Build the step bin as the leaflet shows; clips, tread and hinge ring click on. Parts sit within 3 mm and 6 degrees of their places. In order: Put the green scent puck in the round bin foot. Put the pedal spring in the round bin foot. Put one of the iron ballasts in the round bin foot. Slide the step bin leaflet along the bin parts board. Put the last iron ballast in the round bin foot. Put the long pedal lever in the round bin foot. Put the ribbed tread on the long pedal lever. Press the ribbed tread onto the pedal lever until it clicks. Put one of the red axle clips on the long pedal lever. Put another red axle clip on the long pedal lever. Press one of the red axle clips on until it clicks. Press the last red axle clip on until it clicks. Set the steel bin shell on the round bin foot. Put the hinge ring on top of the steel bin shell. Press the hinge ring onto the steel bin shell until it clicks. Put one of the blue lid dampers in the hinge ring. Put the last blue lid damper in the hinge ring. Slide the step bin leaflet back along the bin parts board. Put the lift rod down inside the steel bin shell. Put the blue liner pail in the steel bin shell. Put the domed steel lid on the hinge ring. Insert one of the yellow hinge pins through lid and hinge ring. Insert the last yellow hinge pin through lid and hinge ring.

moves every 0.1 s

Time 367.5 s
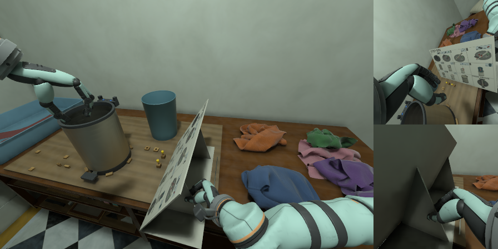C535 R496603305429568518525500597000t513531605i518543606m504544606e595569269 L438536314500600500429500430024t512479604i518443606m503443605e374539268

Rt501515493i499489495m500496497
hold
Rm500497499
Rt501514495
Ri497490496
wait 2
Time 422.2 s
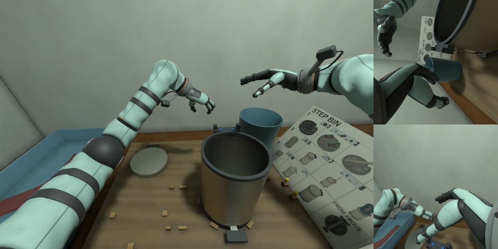C533 R544535350408539503499490599081t513490603i518585605m504590606e607552263 L512566376514586549404501527043t513489605i517433605m504432605e444562314

R500481500e491484500 L499480499e507475493
R499479499e490482500 L499478499e507473493
R499478499e490481500 L500478498e507473493
R500479499e491482500 L499480498e507474494
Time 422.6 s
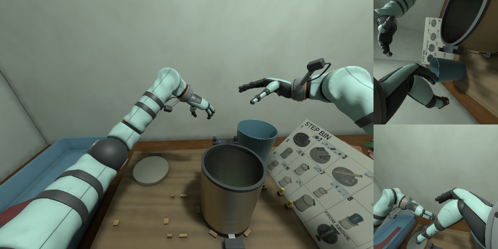C530 R545537356408539503499490600081t513490603i518585605m504590606e605555267 L513568381514586549404501527043t513489605i517433605m504432605e447562317

R499480499e491483500 L499481499e507474494
R499480500e491482501 L500480499e508473494
R499480500e491482501 L500479499e508473494
R500481499e491483500 L499481499e508474494
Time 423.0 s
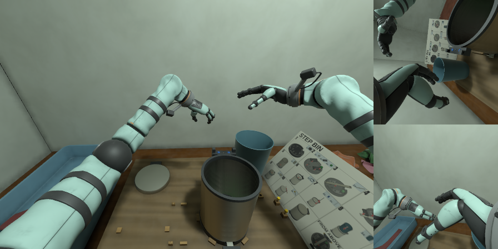C528 R547539360408539503499490600081t513490603i518585605m504590606e603557271 L515570386514586549404501527043t513489605i517433605m504432605e450561318

R500480499499501500500e491483501 L499480499500500501500e509473494
R500480499e491483501 L499480499e509474495
R499484499500500500500e491486502 L500484498e507478495
R499489500e492489501 L500489498e506481495
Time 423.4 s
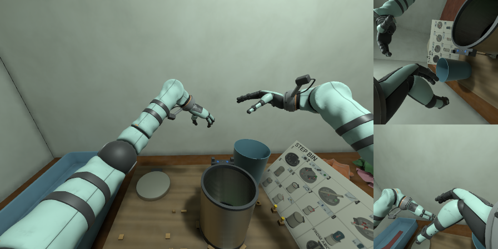C527 R548541364408539503500491600081t513490603i518585605m504590606e601558274 L516571389514586549404500528043t513489605i517433605m504432605e454559319

R500494500e493495501 L499493499e505488497
L499498499e505496499
hold
hold
